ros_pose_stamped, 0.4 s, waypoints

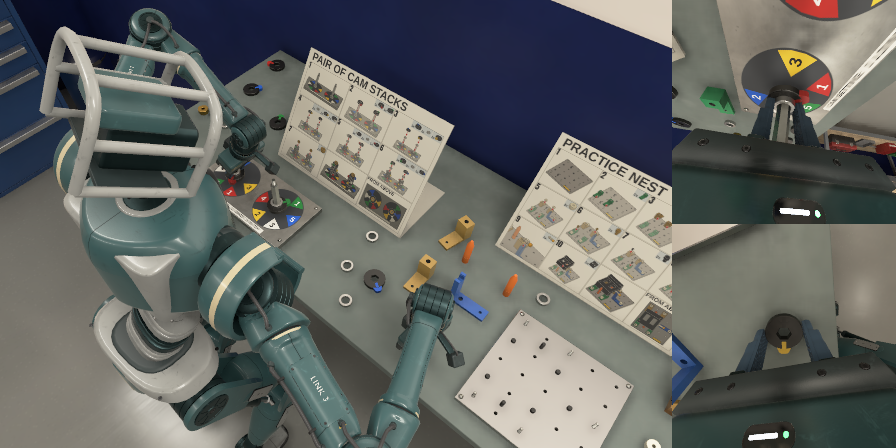R 250 -445 14, 0 -1 -100, -100 8 0, 49. L 327 190 53, 1 44 -90, -100 2 0, 27. Base. Camera -177 -596 1038, 44 39 -81, 66 -75 0
right_pose: {position: {x: 0.2504, y: -0.4447, z: 0.0143}, orientation: {x: 0.680, y: -0.734, z: 0.001, w: 0.004}}
right_gripper: {position: 0.0488}
left_pose: {position: {x: 0.3269, y: 0.1904, z: 0.0530}, orientation: {x: -0.682, y: 0.695, z: 0.158, w: 0.161}}
left_gripper: {position: 0.0266}
base: {forward: 0.0000, left: 0.0000, turn_left: 0.000}

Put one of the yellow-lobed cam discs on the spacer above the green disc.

right_pose: {position: {x: 0.2506, y: -0.4447, z: 0.0146}, orientation: {x: 0.679, y: -0.734, z: 0.001, w: 0.005}}
right_gripper: {position: 0.0386}
left_gripper: {position: 0.0417}
base: {forward: 0.0001, left: -0.0001, turn_left: 0.000}
